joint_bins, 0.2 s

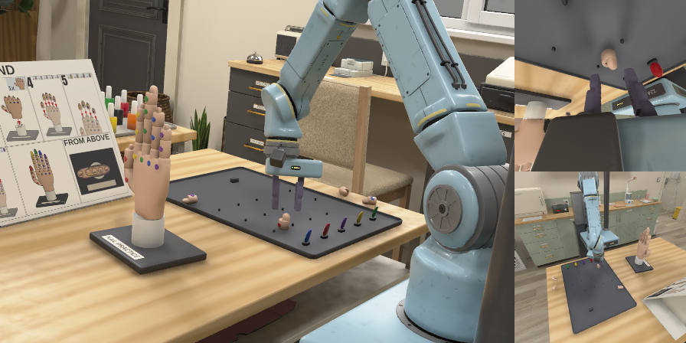R joints 23 37 6 110 -10 54 9, 482 -118 55, -18 18 -97, -70 -71 0, 32. Torso joints 502. Base. Camera -269 901 466, 60 -75 -27, -76 -64 10

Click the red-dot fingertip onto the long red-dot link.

128 135 128 128 130 120 128 112 128 128 128 128
